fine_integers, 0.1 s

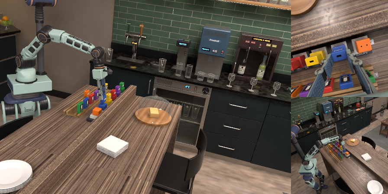R 587 336 138, 14 11 -98, 63 -78 0, 39. Base. Camera 2030 -442 842, -73 57 -39, 57 81 12
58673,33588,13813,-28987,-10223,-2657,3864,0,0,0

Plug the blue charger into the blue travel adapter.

58651,33564,13484,-28992,-10228,-2627,0,-3,10,2
